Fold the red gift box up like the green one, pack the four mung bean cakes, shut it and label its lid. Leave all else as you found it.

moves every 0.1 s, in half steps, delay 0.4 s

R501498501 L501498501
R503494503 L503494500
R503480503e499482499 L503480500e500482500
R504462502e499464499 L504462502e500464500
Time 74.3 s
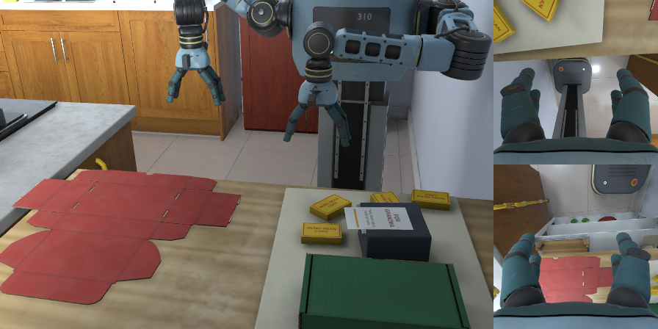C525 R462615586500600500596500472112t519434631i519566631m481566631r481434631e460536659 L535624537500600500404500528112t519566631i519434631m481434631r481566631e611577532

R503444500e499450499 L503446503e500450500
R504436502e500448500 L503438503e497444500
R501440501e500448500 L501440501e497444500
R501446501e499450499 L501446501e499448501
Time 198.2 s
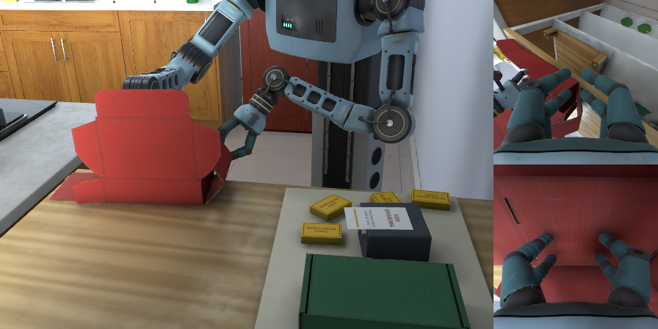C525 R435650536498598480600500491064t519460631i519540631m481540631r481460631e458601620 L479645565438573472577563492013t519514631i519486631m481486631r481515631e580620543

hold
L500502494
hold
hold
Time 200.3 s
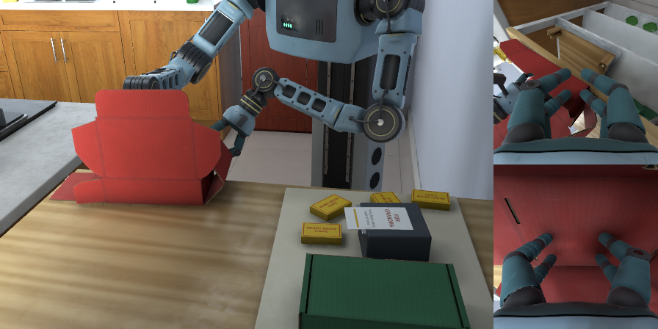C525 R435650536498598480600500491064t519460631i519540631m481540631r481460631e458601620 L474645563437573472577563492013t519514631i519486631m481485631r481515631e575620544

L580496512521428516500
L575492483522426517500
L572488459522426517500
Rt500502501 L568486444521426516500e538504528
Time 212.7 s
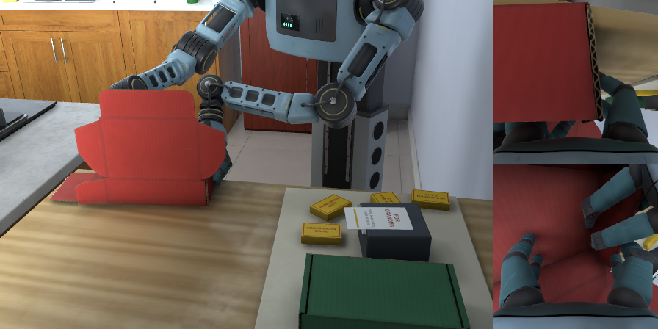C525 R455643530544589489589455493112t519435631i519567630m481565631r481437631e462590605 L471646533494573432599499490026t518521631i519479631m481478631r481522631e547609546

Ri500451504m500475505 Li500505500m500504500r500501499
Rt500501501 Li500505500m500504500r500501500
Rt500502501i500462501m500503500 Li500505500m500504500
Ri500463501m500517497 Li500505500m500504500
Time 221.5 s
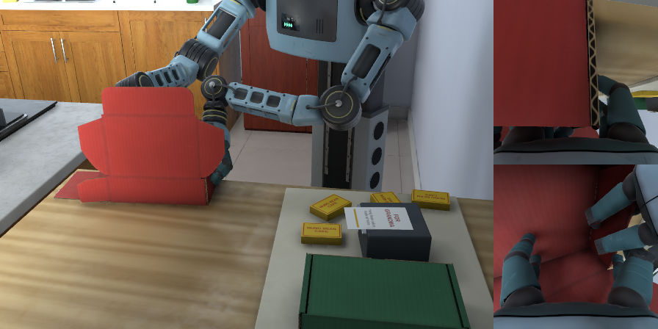C525 R457643530542589483589456490112t518435631i519570629m481567631r481435631e462597610 L472646531491573432599500487003t518512629i519493630m481493630r481512631e549610544

R494532506i500461507 Li500513494m500512495r500485493
R496536507505500517500m500481505 Lt500495499m500511495
R496538507i500459507 L500510500i500512495m500510495r500486494
R496538507i500458507m500480505
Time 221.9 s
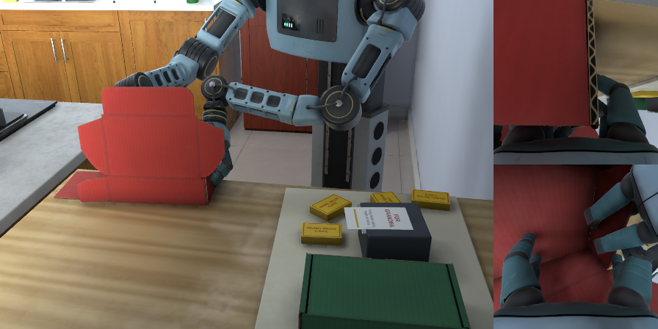C525 R457643530543589485589456489112t518435631i519569630m481566631r481435631e462596609 L472646531491573432599501487004t519513630i519493630m481492630r481512631e549610544

R496538504504498516500i500457507m500479506 Lt500496498
Ri500455507m500478506 Lr500487494
R497536506i500454507m500477506 Lt500496499i500511495
Ri500453507 Lr500487495
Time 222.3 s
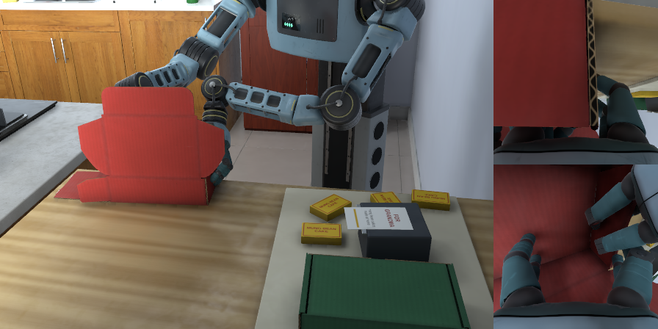C525 R456643531542590485589457488112t518435631i519570629m481567630r481435631e462595609 L472646531491573432599501487005t518513630i519493630m481492631r481512631e549610544

Ri500452507m500476506
Ri500451507
Ri500450507
Ri500449506m500475506
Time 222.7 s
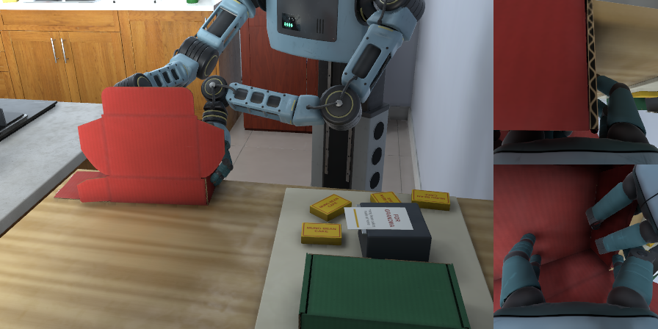C525 R456643531542589485589456489112t518435631i519570629m481567630r481435631e462595609 L472647531491573432599501488005t518513630i519492631m481492630r481512631e549610544

hold
hold
Rm500475506
hold
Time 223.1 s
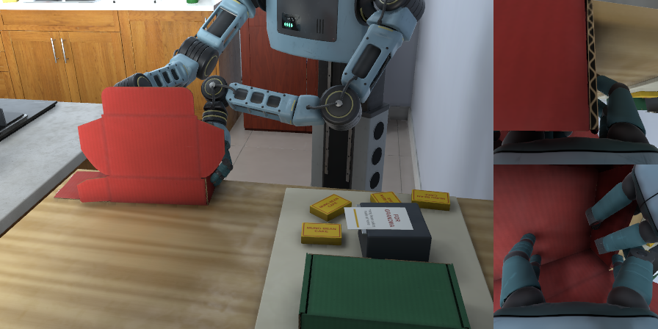C525 R456643531543589485589456488112t518435631i519570629m481567630r481435631e462595609 L472647531491573432599501487005t518513630i519492631m481492630r481512631e549610544

Rm500474507
hold
hold
R498524504504498513500t500511500i500472503m500481501r500512500 Lt501493498i500515493m500513494r500484493
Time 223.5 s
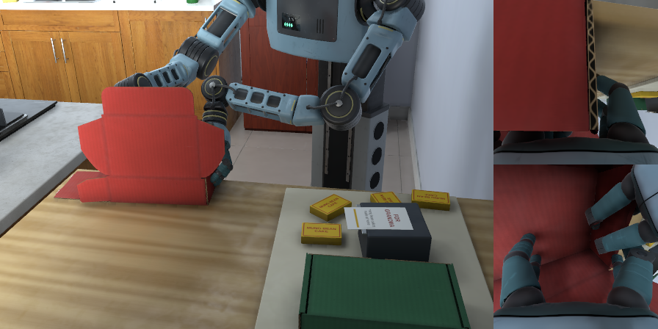C525 R456643531543589486589456488112t518435631i519570629m481566630r481435631e462595609 L472647531491573432599501487005t518513630i519492631m481492630r481512631e549610544

R501510504503498506500i500481503m500486501 Lt501493497i500516492m500514493r500483492
R500492503t500510500i500483502m500488500r500511500
R496470504497500508500t500510499i500482502m500485501r500510499
R486448503490504521500t500510500i500483502m500486501r500510500 L501504501
R476434504484506529500t500510500i500486501m500488500r500511500 L503502503
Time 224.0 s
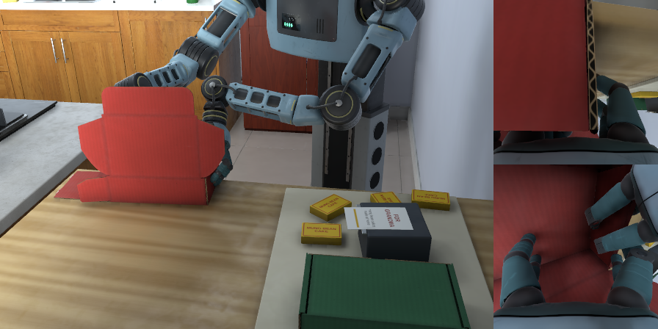C525 R457643531543589485589455489112t518437632i519568629m481565631r481437632e462595609 L472647531491573432599501487005t518513630i519492631m481492630r481512631e549610544

R456434509478508541500t500504500i500488500m500489500r500504500 L504500504500500500500
R443444513475510546500t500504500i500495500m500496500r500504500 L504498504
R460454505472508552500t500504500i500495500m500495500r500504500
R489464491473504553500t500502500i500497500
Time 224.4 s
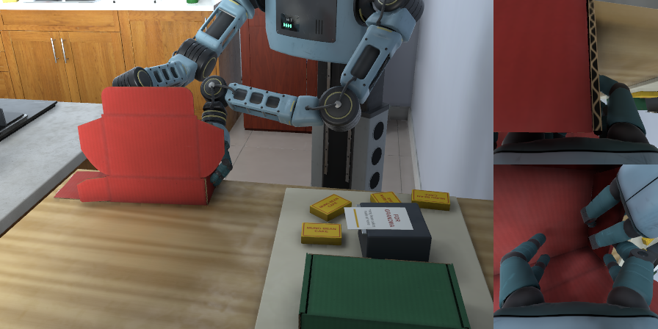C525 R455639531540590484590458488084t518452631i519552631m481551631r481451631e461597611 L472647531491573432599500488004t519513630i519493630m481492630r481513631e549611544

R508476476481502541500t500506500i500490500m500490500r500510500
R508484465487502527500t500502500i500497500m500497500r500503500 L503500500
R502494462t500507499i500491499m500491499r500509499
R498498463t500498500i500503500m500503500r500497500
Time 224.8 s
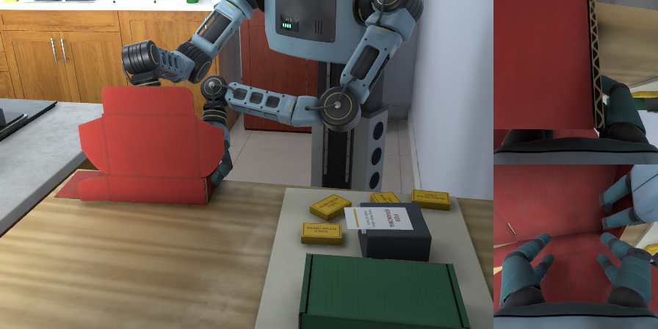C525 R446628532513594469598482487069t518458631i519543631m481543631r481457631e458601620 L472646531491573432599500488004t519513630i519493630m481492630r481513631e549611544

R498500474m500504500r500496500
Rm500506500r500494500
R503498497r500497500
R503500506m500505500
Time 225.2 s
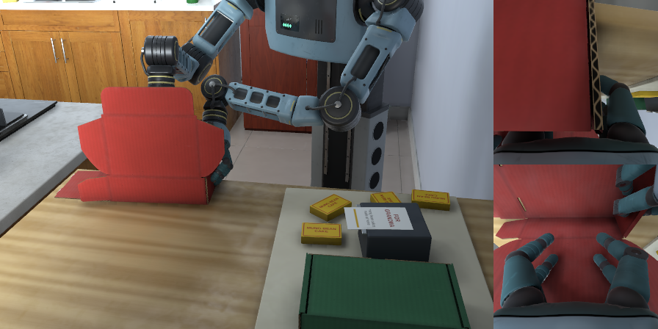C525 R446625527495592460599500487059t518462631i519537631m481537631r481463631e458601620 L472646532491573432599500488004t519513630i519493630m481492630r481513631e549611544

R502504523501500501500m500505500
R496516540506500500500
R476544548514500497500m500503500
R455574549524500496500m500501500
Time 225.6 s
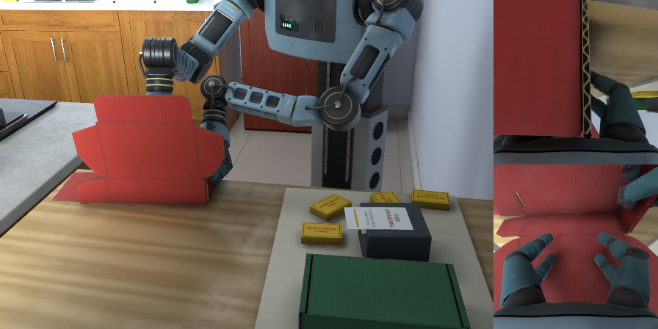C525 R446625523494591460599500487063t518460631i519539631m481538631r481460631e459600617 L472646531492573433599500488004t519513630i519492630m481492630r481513631e549611544

R442592547528500495500m500498500
R444596543527500496500 Lm500513495
R463582530518500499500
R483566517
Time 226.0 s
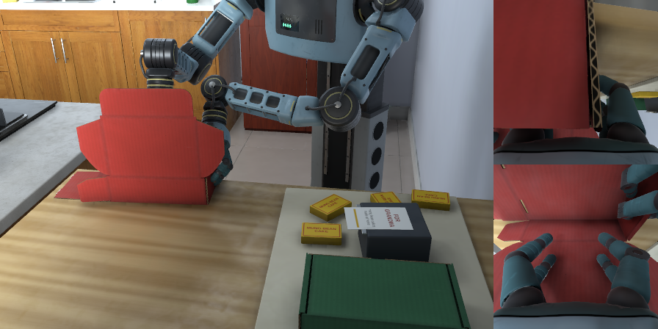C525 R445628529494592462599501487064t518460631i519540631m481542631r481460631e458602621 L472646531491573433599500488004t519513630i519493630m481492630r481513631e549611545

R496548507504500502500m500499500
R503534503 L504500502
R511520500500502500500 L513500499
R524514499500504500500 L523500495500502500500
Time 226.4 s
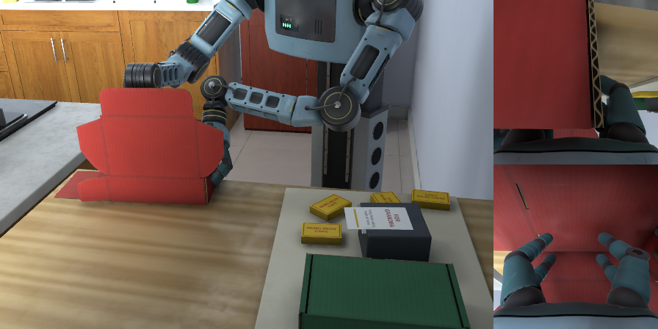C525 R435644536497597477599500488064t518460631i519540631m481541631r481460631e456601622 L472646531491573432599500488004t519513630i519493630m481492631r481513631e549611545

R544514497500506500500 L543500490500504500500
R562514496500508500500t501501500 L563500484500508500500
R581514495500510500500i500502501 L581500481500508500500
R594512494500510500500t501502500 L591500479500510500500
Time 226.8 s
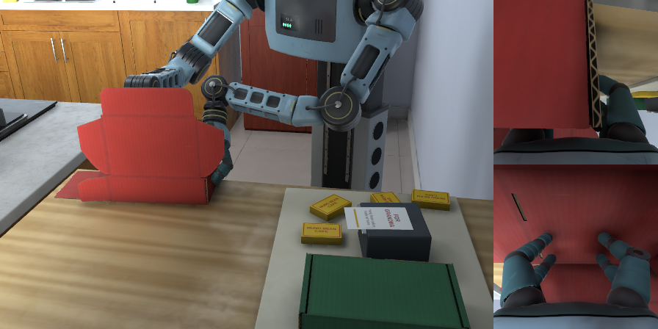C525 R435650537497598479599500488064t518459631i519539631m481541631r481460631e457602622 L473646532491573432599501488005t519513630i519492630m481492631r481513631e550611544

R596512494500510500500t501502500i500502501 L592500478499510499500
R591512494499510501500t501502500 L588500479500508497500
R579512496499510501500 L577500482500506497500
R564512497499508501500i500502502 L561500486500506497500
